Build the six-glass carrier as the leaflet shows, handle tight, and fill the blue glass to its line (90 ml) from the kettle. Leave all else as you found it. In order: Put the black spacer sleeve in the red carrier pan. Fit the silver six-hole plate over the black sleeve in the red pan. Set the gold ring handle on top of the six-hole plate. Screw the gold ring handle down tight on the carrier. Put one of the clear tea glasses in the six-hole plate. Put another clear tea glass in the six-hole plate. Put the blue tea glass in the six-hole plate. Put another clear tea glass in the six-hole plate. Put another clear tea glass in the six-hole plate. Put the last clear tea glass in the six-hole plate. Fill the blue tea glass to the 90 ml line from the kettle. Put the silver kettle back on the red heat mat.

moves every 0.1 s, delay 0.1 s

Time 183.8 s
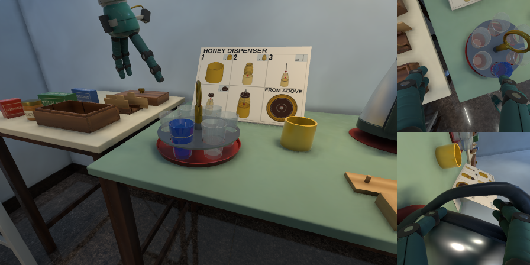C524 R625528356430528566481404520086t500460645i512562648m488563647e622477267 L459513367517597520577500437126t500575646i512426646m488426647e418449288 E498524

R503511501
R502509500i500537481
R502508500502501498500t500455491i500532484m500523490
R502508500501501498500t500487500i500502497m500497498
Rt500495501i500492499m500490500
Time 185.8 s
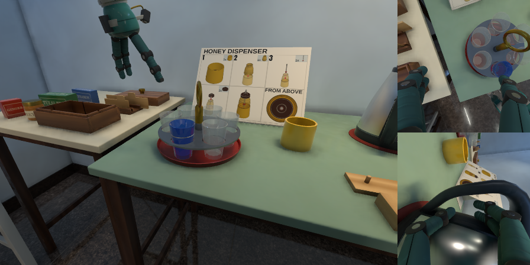C524 R626534357431526568479404517044t500471645i512531646m488532646e619488269 L459513367517597520577500437126t500575646i512426646m488426647e419449288 E498524

Rt500488501m500502500
Rm500499500
R502505498
R501503497
R501502497
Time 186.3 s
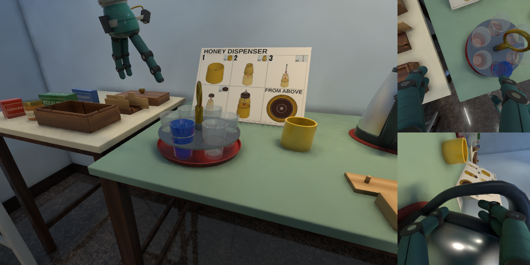C524 R626533357431526568480404517055t500462646i512534646m488535647e620485268 L459513367517597520577500437126t500575646i512426646m488426647e419449288 E498524

R501501496t500497500
R504500492t500499500
R510498487t500502500
R514497484t500505500
R515496483t500506500
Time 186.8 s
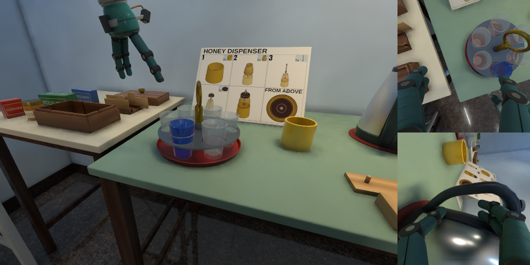C524 R629531353432527568479404518058t500459646i512534646m488534647e623481265 L459513367517597520577500437126t500575646i512426646m488426647e418449288 E498524

R517493481
R521491478t500501500i500502501m500502500
R523486476t500491500i500510501m500510500
R525480474t500482499i500518500m500518499
R524475476i500516500m500516500
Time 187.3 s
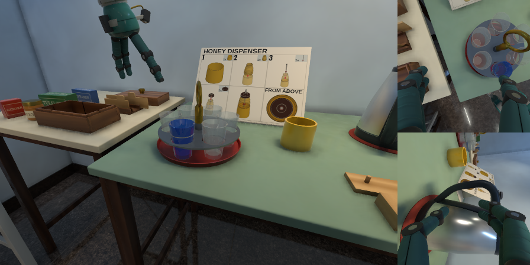C524 R638527343432528568479404518057t500462646i512537647m488537647e627478260 L459513367517597520577500437126t500575646i512426646m488426647e418449288 E498524

R519475480i500511499
R512481488t500496500
R505492495
hold
hold
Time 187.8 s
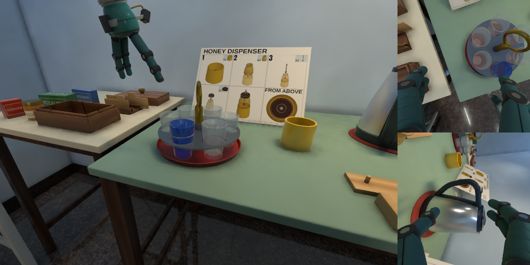C524 R647517334432528568479404518090t500446645i512553646m488552647e631472255 L459513367517597520577500437126t500575646i512426646m488426647e418449288 E498524

hold
hold
hold
R499499500
hold
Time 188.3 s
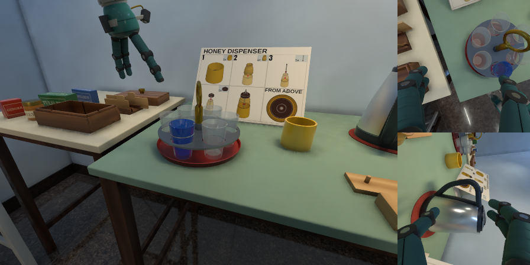C524 R647517334432528568479404518090t500446646i512553646m488552647e631472255 L459513367517597520577500437126t500575646i512426646m488426647e418449288 E498524

hold
hold
hold
hold
hold
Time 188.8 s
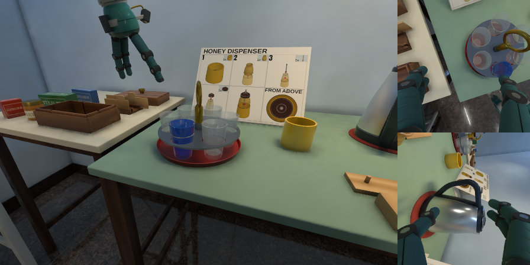C524 R647517334432528568479404518090t500446646i512553646m488552647e631472255 L459513367517597520577500437126t500575646i512426646m488426647e418449288 E498524

hold
hold
hold
hold
hold
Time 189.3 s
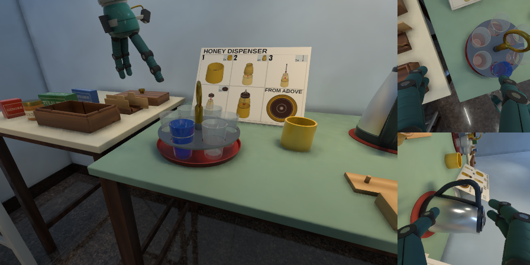C524 R647517334432528568479404518090t500446646i512553646m488552647e631472255 L459513367517597520577500437126t500575646i512426646m488426647e418449288 E498524

hold
hold
hold
hold
hold
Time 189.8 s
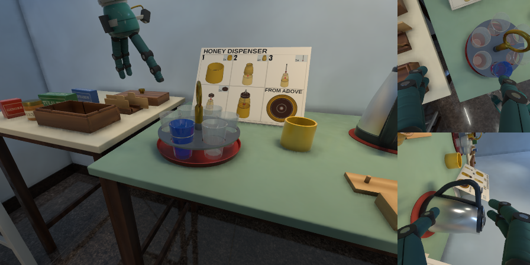C524 R647517334432528568479404518090t500446646i512553646m488552647e631472255 L459513367517597520577500437126t500575646i512426646m488426647e418449288 E498524

done
